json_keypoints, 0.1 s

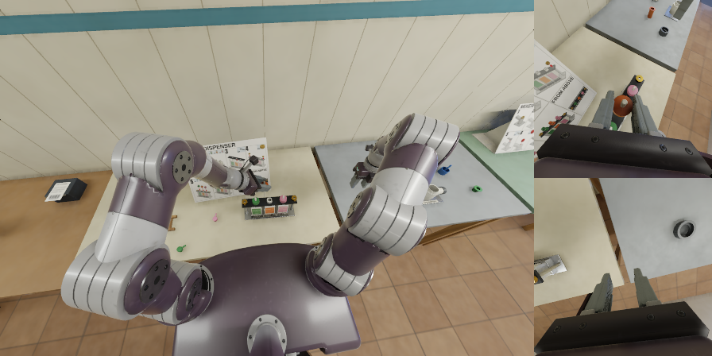R 368 -456 1068, 0 1 -100, -10 -99 0, 38. L 400 -56 1102, 24 -66 -71, -94 -34 0, 32. Base. Camera 13 -12 1714, 56 -8 -82, -14 -99 0
{"right": {"points": [368.0, -456.3, 1188.1, 370.9, -426.7, 1068.2, 364.8, -484.6, 1067.9]}, "left": {"points": [371.1, 23.9, 1186.8, 375.2, -64.3, 1101.5, 424.0, -46.9, 1101.5]}, "base": [0.0, 0.0, 0.000]}

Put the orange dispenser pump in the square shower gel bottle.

{"right": {"points": [368.0, -456.2, 1188.1, 370.8, -426.5, 1068.3, 364.8, -484.4, 1067.9]}, "left": {"points": [366.6, 5.6, 1173.4, 381.8, -78.6, 1088.6, 400.9, -72.7, 1088.6]}}
